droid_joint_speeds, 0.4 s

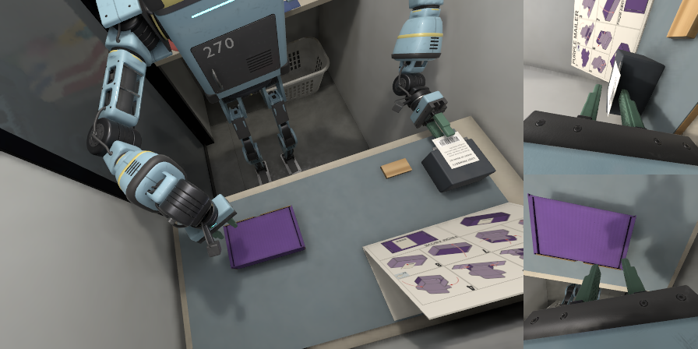R joints 85 28 -69 71 72 -94 19, 584 -206 169, 10 5 -99, 34 -94 -1, 36. L joints 72 70 -112 91 -69 -52 67, 532 472 91, 100 -4 -1, -1 0 -100, 30. Torso joints 512. Base. Camera 763 -34 798, -42 -5 -91, 31 93 -19

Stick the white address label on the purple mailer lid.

[0.00, 0.00, 0.00, 0.00, 0.00, 0.00, 0.00, 0.67, 0.00, 0.00, 0.00, 0.00, 0.00, 0.00, 0.00, 1.00, 0.000, 0.000, 0.000, 0.000]
